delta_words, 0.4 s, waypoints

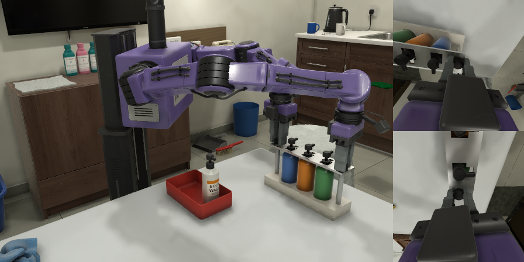R 376 438 859, 0 100 0, 69 0 72, 25. L 244 438 1044, 0 100 0, -57 0 82, 25. Base. Camera 594, -1 36 93, 100 3 0

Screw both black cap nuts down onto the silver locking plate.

R right 2 near 1 cw 58 close 25 L right 1 away 1 cw 60 close 24 B500500500
